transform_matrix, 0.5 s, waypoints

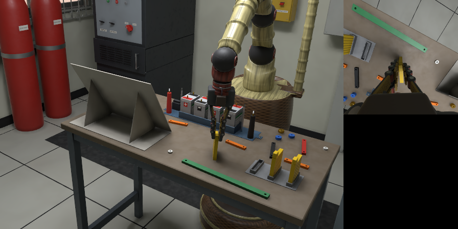R 710 32 110, 0 -1 -100, 38 -93 1, 12. Base. Camera 1799 413 713, -80 -42 -42, -47 88 2
matrix: 0.925 0.379 0.002 0.710 0.379 -0.925 -0.009 0.032 -0.001 0.009 -1.000 0.110; gripper: 0.012
base: 0.000 0.000 0.000

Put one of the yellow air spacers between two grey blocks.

matrix: 0.932 0.363 0.003 0.694 0.363 -0.932 -0.008 0.027 0.000 0.009 -1.000 0.162; gripper: 0.000
